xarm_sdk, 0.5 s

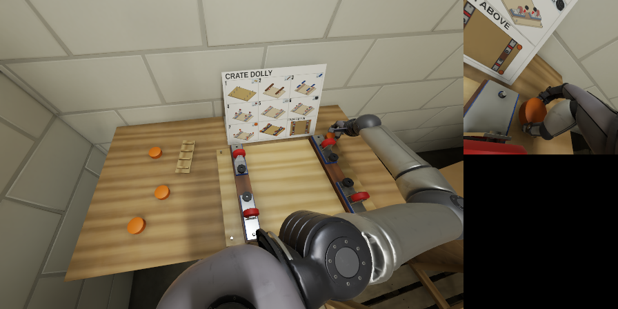R 354 -625 39, 0 0 -100, 77 -64 0, 42, tips 13 10 104, 21 65 105, 5 65 105, -8 36 47. Base. Head -23 57. Camera 114 -30 593, 50 -21 -84, -39 -92 0
arm.set_servo_cartesian([353.6, -624.5, 39.2, -179.8, 0.2, 50.3])
arm.set_gripper_position(440)
arm.move_thumb(13.3, 10.4, 104.5)
arm.move_index(20.5, 64.9, 105.2)
arm.move_middle(5.3, 64.6, 105.1)
arm.move_ring(-8.4, 36.1, 47.0)
base.move(0.0, 0.0, 0.0)
head.move(-22.8, 57.3)

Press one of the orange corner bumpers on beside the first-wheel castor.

arm.set_servo_cartesian([353.5, -624.4, 33.1, -179.8, 0.2, 50.3])
arm.set_gripper_position(285)
arm.move_thumb(16.1, 46.5, 93.6)
arm.move_index(18.2, 44.8, 100.3)
arm.move_middle(5.1, 45.3, 98.2)
arm.move_ring(-8.4, 35.6, 47.3)
base.move(-0.1, -0.1, 0.0)
